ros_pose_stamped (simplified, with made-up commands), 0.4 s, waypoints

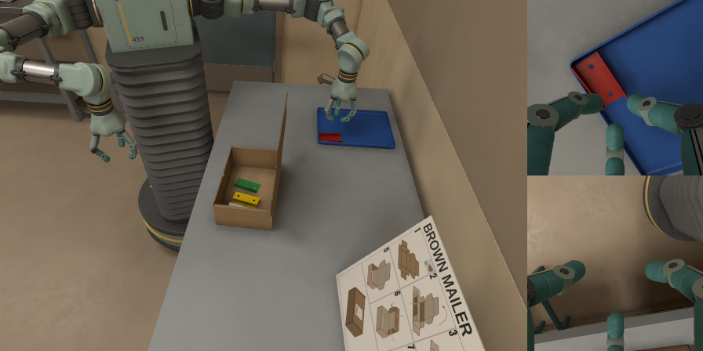R 442 -140 141, 0 0 -100, -44 90 0, 64, tips 0 -40 147, 34 20 146, -34 20 147. L 379 589 98, -1 -4 -100, -95 31 0, 27, tips 0 22 147, 19 -11 146, -19 -11 146. Base. Camera 1266 93 802, -68 17 -72, 24 97 0
right_pose: {position: {x: 0.4424, y: -0.1395, z: 0.1410}, orientation: {x: 0.229, y: -0.974, z: 0.002, w: 0.000}}
right_gripper: {position: 0.0638}
right_thumb: {thumb_x: 0.0000, thumb_y: -0.0399, thumb_z: 0.1466}
right_index: {index_x: 0.0344, index_y: 0.0203, index_z: 0.1465}
right_middle: {middle_x: -0.0343, middle_y: 0.0203, middle_z: 0.1467}
left_pose: {position: {x: 0.3794, y: 0.5893, z: 0.0980}, orientation: {x: 0.589, y: -0.808, z: 0.012, w: 0.017}}
left_gripper: {position: 0.0271}
left_thumb: {thumb_x: 0.0000, thumb_y: 0.0216, thumb_z: 0.1466}
left_index: {index_x: 0.0186, index_y: -0.0107, index_z: 0.1464}
left_middle: {middle_x: -0.0185, middle_y: -0.0109, middle_z: 0.1465}
base: {forward: 0.0000, left: 0.0000, turn_left: 0.000}

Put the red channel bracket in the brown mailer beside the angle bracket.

right_pose: {position: {x: 0.4427, y: -0.1394, z: 0.1409}, orientation: {x: 0.228, y: -0.974, z: 0.002, w: 0.000}}
right_gripper: {position: 0.0644}
right_thumb: {thumb_x: 0.0000, thumb_y: -0.0402, thumb_z: 0.1467}
right_index: {index_x: 0.0350, index_y: 0.0204, index_z: 0.1468}
right_middle: {middle_x: -0.0343, middle_y: 0.0204, middle_z: 0.1466}
left_pose: {position: {x: 0.3797, y: 0.5809, z: 0.0200}, orientation: {x: 0.602, y: -0.798, z: 0.011, w: 0.011}}
left_gripper: {position: 0.0270}
left_thumb: {thumb_x: 0.0000, thumb_y: 0.0216, thumb_z: 0.1460}
left_index: {index_x: 0.0188, index_y: -0.0107, index_z: 0.1463}
left_middle: {middle_x: -0.0184, middle_y: -0.0109, middle_z: 0.1464}
base: {forward: -0.0001, left: 0.0000, turn_left: 0.000}
